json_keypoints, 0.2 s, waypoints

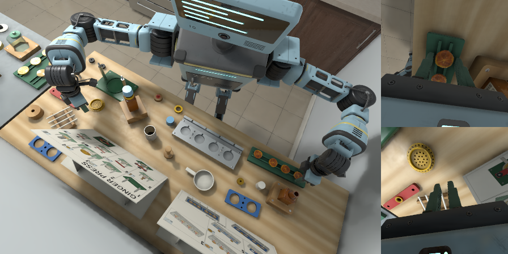R 373 -526 102, 0 0 -100, 65 76 0, 15. L 453 451 39, 0 0 -100, 95 -31 0, 45. Base. Camera 752 -49 888, -45 -1 -89, -19 98 8
{"right": {"points": [373.1, -526.3, 222.4, 361.9, -539.6, 102.4, 384.7, -513.0, 102.4]}, "left": {"points": [452.6, 451.3, 158.9, 483.4, 441.3, 38.9, 421.9, 461.6, 38.9]}, "base": [0.0, 0.0, 0.000]}

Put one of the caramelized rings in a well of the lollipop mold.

{"right": {"points": [373.0, -526.3, 222.4, 361.8, -539.6, 102.4, 384.6, -513.0, 102.4]}, "left": {"points": [452.5, 451.4, 159.0, 482.6, 441.6, 39.0, 422.5, 461.4, 39.0]}, "base": [-0.2, -0.1, 0.000]}
